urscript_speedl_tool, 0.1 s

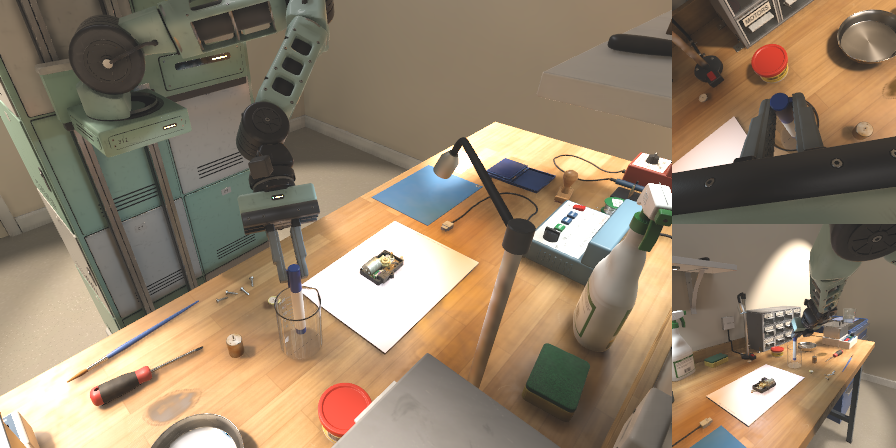R -67 403 443, 23 62 -75, -96 1 -29, 18. Camera 555, -1 59 81, 100 1 0

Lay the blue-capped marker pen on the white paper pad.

speedl(in_tool([0.141, -0.011, -0.115, -0.57, -0.02, 0.42]), a=5)
rq_move(229)
